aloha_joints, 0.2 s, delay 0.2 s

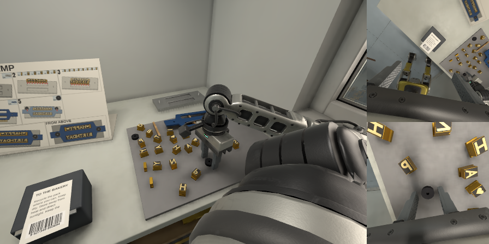R joints -45 58 48 135 -107 104 135, 227 -406 886, 0 0 -100, 91 -42 0, 42. L joints 150 -12 -130 44 -16 106 -135, 402 -42 1276, 0 0 -100, 0 -100 0, 110. Torso joints 388. Base. Head -55 35. Camera 91 -72 1278, 47 -67 -58, -82 -58 0
[2.620, -0.213, -2.274, 0.773, -0.276, 1.857, -2.365, 1.00, -0.784, 1.011, 0.837, 2.363, -1.866, 1.823, 2.348, 0.39, 0.388, 0.000, 0.000, 0.000, -0.953, 0.615]

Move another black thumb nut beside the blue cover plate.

[2.620, -0.213, -2.274, 0.773, -0.276, 1.858, -2.365, 1.00, -0.786, 1.008, 0.830, 2.362, -1.873, 1.818, 2.346, 0.18, 0.388, 0.000, 0.000, 0.000, -0.953, 0.615]
